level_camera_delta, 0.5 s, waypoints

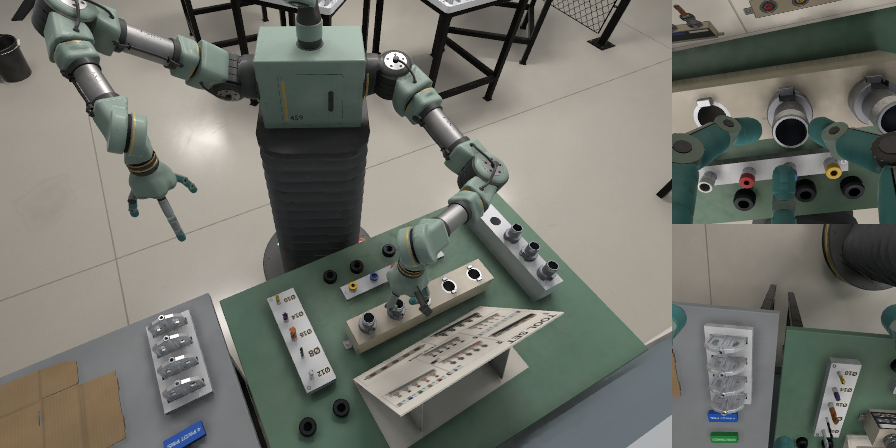R -386 727 571, 0 100 0, 100 0 3, 142, tips 0 -82 147, 71 41 147, -71 41 147. L 169 892 430, 0 100 -1, -67 0 -74, 38, tips 0 28 147, 23 -13 147, -22 -13 147. Base. Camera 1044, 1 80 59, 100 -1 0

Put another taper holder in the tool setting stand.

R501500501500500500500 L602476567500429501514t500507500i506497499m493496500 B500500500
